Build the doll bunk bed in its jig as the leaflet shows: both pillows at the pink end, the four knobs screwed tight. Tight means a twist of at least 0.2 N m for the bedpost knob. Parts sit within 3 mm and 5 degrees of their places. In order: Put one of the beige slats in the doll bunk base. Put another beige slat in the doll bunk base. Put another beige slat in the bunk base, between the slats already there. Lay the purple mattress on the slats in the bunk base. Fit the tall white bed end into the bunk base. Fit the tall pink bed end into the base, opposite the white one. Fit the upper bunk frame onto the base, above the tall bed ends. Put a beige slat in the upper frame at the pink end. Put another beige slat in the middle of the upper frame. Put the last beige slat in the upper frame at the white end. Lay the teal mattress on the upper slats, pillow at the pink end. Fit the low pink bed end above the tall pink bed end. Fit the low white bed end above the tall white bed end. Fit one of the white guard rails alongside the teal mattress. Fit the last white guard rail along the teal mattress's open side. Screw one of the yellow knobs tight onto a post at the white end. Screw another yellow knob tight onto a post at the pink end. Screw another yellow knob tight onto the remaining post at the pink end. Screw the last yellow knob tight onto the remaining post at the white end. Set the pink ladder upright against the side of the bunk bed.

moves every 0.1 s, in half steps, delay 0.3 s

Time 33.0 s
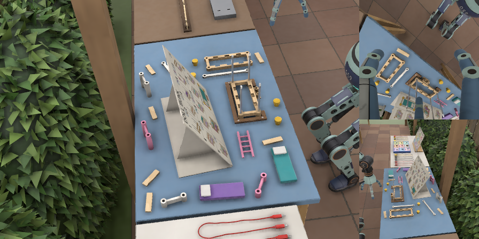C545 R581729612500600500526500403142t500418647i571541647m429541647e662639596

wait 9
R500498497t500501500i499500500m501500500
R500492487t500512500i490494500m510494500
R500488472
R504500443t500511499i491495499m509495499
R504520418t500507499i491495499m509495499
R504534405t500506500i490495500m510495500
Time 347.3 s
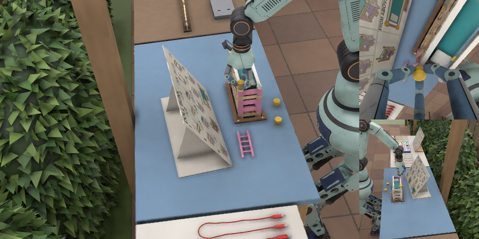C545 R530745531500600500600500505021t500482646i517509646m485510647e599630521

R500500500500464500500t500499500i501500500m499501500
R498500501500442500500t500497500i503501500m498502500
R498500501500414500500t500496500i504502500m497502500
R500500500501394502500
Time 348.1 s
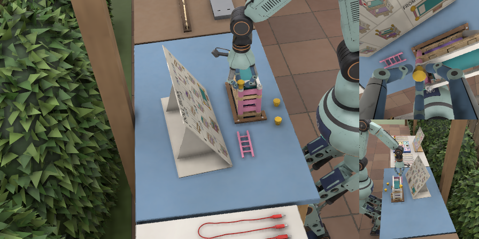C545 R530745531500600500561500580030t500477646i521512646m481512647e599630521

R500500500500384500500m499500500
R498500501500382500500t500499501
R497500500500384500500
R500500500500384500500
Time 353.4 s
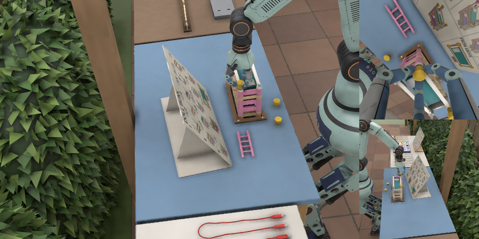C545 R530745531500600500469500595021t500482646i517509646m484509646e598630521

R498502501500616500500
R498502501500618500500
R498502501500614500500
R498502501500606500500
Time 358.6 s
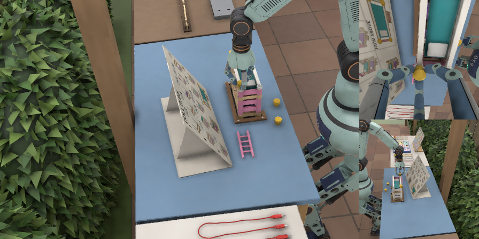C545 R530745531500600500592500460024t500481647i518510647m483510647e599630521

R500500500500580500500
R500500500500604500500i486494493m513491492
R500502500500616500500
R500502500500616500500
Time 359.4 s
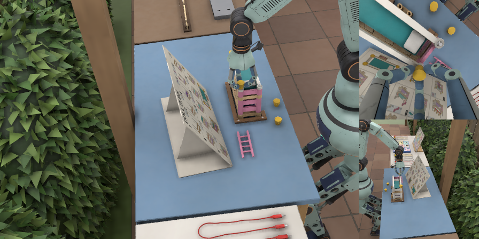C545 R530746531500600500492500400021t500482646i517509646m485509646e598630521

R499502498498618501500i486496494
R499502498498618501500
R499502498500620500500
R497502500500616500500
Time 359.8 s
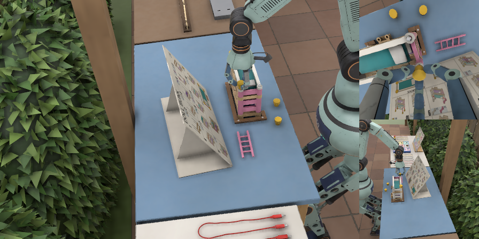C545 R530746531500600500419500442021t500481646i517508646m484509646e598630521

R497502500498618501500
R499502498498616501500
R500502500498616501500
R497502500498618501500
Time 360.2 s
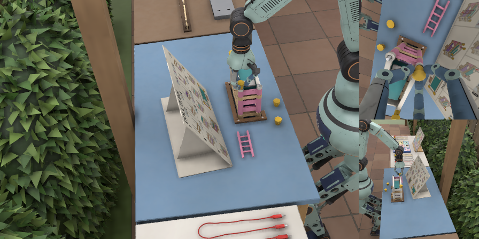C545 R530746531500600500404500526021t500482646i516509646m484509646e598630521

R497502500500618500500
R498502501500618500500
R500502500500620500500
R500502500498618501500
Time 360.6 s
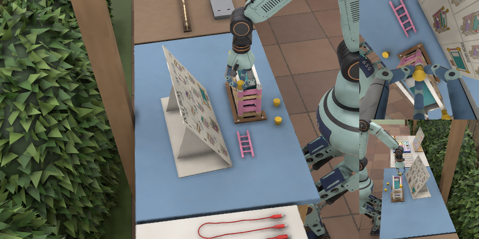C545 R530746531500600500457500590021t500482646i516509646m484509646e598630521

R498502501498616501500
R498502501500614500500
R498502501500616500500
R498502501500614500500
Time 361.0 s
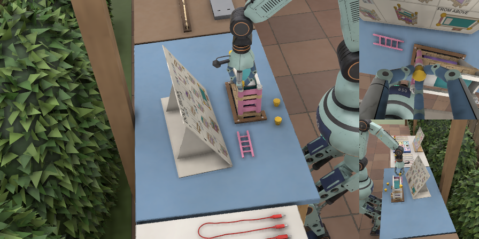C545 R530746531500600499543501590021t500482646i516510646m484509646e598630521

R498502501500606500500
R499502498500588500500t500510495i488494494m514493493
R500502500500552500500
hold
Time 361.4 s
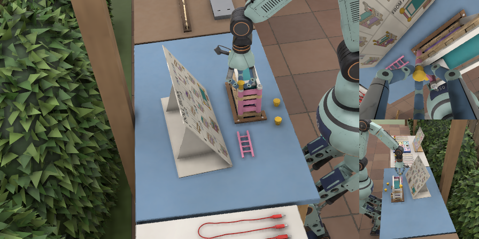C545 R530746531500600499596500528021t500482646i516510646m483509646e598630521

hold
hold
R500502500500494500500t500505498i493497497m507496497
R500502500500484500500t500501500i499500500m501500500
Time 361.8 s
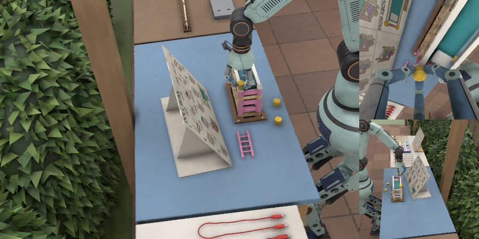C545 R530746531500600499600500505021t500482646i516510646m484510646e598630521

R498500501501464502500t500498500i502501500m498501500
R498500501501442502500t500496500i504502500m497502500
R500500500502416499500
R500498500502394499500
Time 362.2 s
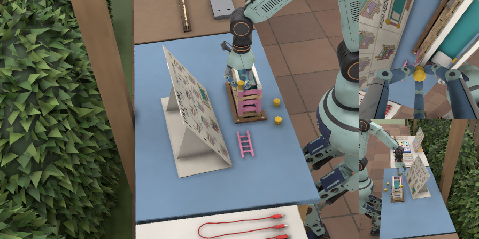C545 R530746531500600500598500518024t500481646i517511646m482510647e598630521

R500498500500386500500t500498500m498501500
R500498500500384500500t500498500
R500498500500384500500
R499498498500384500500i501500501
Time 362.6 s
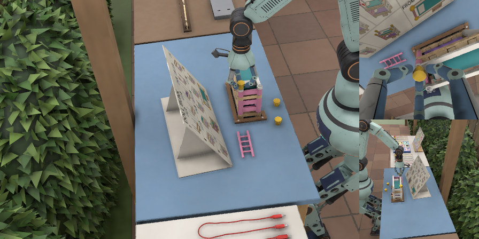C545 R530746531500600500562500578030t500477646i520512646m480512647e598630521

R500500500500386500500
R500500500500384500500
R498500501500384500500
R498500501500386500500
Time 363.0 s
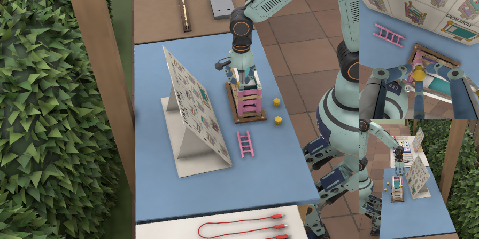C545 R530745531500600500481500598033t500476646i521512647m479512647e598630521

R500500500500388500500
R500500497501386502500
R500500497503384500500
R500500500502384499500
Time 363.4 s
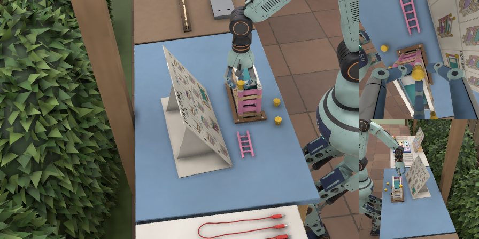C545 R529745531500600499413500550033t500476646i521512647m479512647e598630521

R500500500500384500500
R500500500500386500500
R500500500502386499500
R500502500502384499500
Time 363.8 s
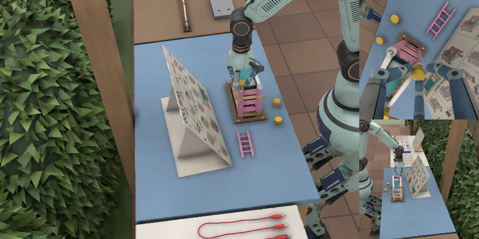C545 R529745531500600500406500467033t500476646i521512647m479512647e599630521

R500500500500384500500
R500500500500388500500
R500500500501386502500
R500500500501386502500
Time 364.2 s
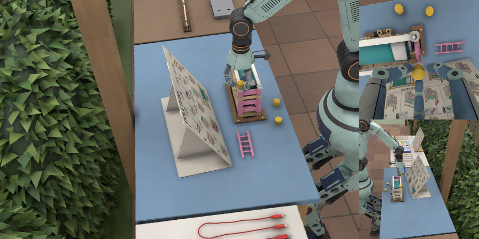C545 R529745531500600500464500407033t500476646i521512647m479512647e598630521

R503500500502384499500
R501500502502386499500
R500500500500398500500
R500500500500414500500
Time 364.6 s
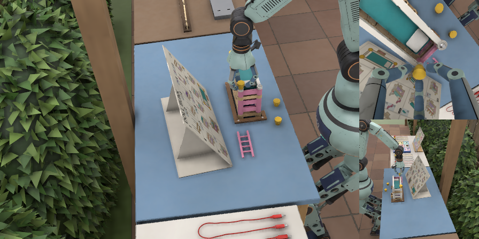C545 R530745531500600500547500412033t500476646i521512647m479512647e598630521

R500500500500448500500
R500500500500482500500
hold
hold
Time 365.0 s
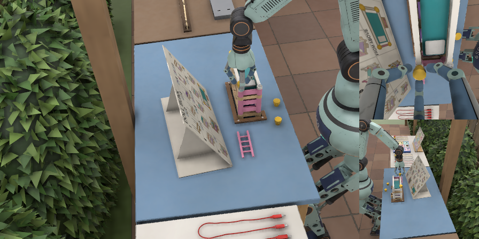C545 R530745531500600500589500454033t500476646i521512647m479512647e598630521

R500500500500502500500t500504501i495497500m504497500
R500500500500504500500
R500500500500506500500t500504500i495497500m505497500
R500500500500506500500t500506500i495497500m505497500
R500500500500506500500t500506500i499499500m505497500
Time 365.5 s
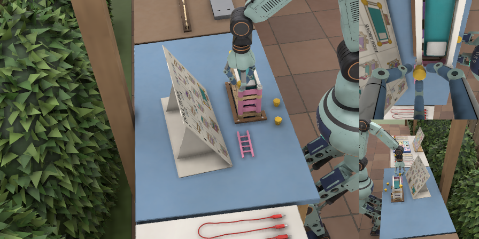C545 R530745531500600500589500455029t500478647i520511647m480511647e598630521

R500500500500510500500t500504498i493496497m506497497
R500500500500528500500t500512493i481490489m517490490
R500502500500550500500t500520488i472485481m526485482
R500500500500576500500t500516492i477488486m520488487
